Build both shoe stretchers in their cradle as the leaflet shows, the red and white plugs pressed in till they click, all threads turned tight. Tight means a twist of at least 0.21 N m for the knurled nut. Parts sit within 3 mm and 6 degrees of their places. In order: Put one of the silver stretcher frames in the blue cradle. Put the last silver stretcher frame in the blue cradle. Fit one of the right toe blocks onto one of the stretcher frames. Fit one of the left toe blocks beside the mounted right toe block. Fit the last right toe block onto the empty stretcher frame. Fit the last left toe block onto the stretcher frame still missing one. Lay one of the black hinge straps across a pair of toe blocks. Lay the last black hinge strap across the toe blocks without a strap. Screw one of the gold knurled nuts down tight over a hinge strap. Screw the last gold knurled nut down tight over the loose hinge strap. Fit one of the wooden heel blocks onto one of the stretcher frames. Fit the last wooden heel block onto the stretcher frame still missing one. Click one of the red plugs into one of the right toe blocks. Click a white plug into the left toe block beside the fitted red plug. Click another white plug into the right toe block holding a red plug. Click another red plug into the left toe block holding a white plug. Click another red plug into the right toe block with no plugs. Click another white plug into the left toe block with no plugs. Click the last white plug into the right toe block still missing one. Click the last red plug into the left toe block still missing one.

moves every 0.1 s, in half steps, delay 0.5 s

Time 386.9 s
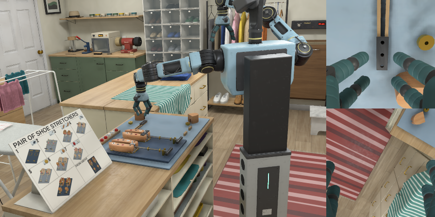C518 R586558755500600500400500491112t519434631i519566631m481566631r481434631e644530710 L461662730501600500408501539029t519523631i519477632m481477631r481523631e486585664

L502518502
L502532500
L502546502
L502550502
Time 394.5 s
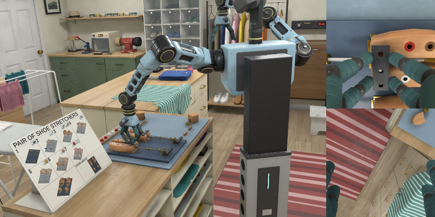C518 R586558755500600500400500491112t519434631i519566631m481566631r481434631e643530710 L453662629501600501408501540017t519517631i519483631m481484631r481517631e502548611

Lt500498499i500504499m500503499r500497499
L504502503t500501500i500499500m500499500r500501500
Lt500503500i500497500m500497500r500503500
Lt500504500i500496500m500497500r500504500
Lt500503500
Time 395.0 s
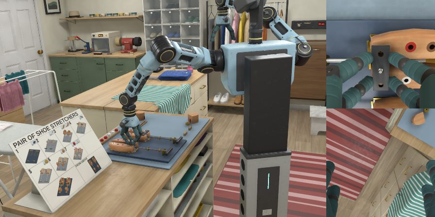C518 R586558755500600500400500491112t519434631i519566631m481566631r481434631e643530710 L453663629501600501408500540017t519517631i519483631m481484631r481517631e502549611

L503500504r500501500
Lt500501500r500499500
hold
hold
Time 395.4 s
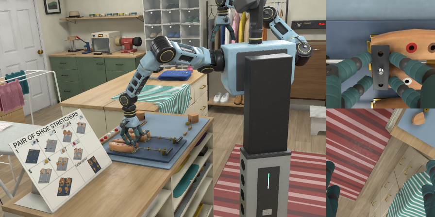C518 R586558755500600500400500491112t519434631i519566631m481566631r481434631e643530710 L454663629500600501408500540024t519520631i519480632m481481631r481521631e502549611

L503496504t500501501
L503486504
L504476503m500499500
L504464503r500501500
L507458505500502502500t500504499i500496499m500495499r500505500
L516466516500512502500e515502482
L532480534500528500500m500496500
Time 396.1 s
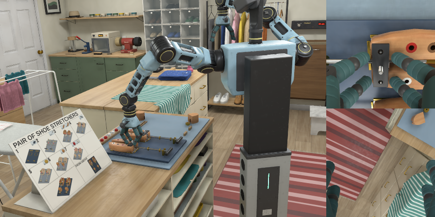C518 R586558755500600500400500491112t519434631i519566631m481566631r481434631e643530710 L453663629500600501408500540027t519522631i519479632m481480631r481520631e502549611

R504504503 L563492569500558500500t500501500
L594498601500588500500i500499500
L617500624500610500500e494492513
L625500638500622500500e485500518
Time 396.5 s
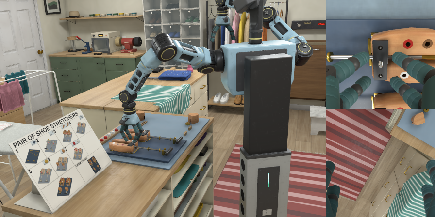C518 R586558755500600500400500491112t519434631i519566631m481566631r481434631e643530710 L454657629500600501409499541032t519525631i519476631m481476631r481524631e505545610

L624502644500626500500e475510523
L618502647500626500500e463522533
L605504655500626500500e450538544
L593504664500626498500
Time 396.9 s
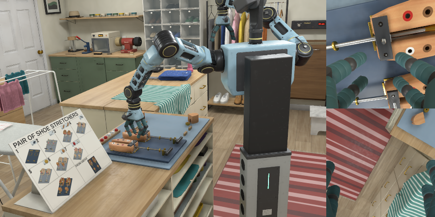C518 R586558755500600500400500491112t519434631i519566631m481566631r481434631e643531710 L465656642500600501431499573035t519526631i519475631m481475631r481525631e505542612

L598504672500626498500
L612504674500626498500
L633504665502626500500
L651502651502624500500
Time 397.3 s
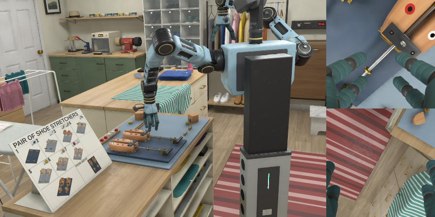C518 R586558755500600500400500491112t519434631i519566631m481566631r481434631e643530710 L481656661500600500484500599035t519526631i519475631m481474631r481525631e500544618

L664504631502624500500
L663510608502620500500
L637524577502600500500
L602538550502574498500
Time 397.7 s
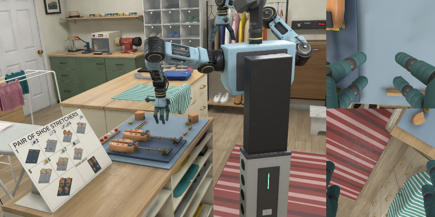C518 R586558755500600500400500491112t519434631i519566631m481566631r481434631e643530710 L497656690500600499557500582035t519526631i519475631m481474631r481525631e488557633

L563544527500544498500
L532540514
L513528506
hold
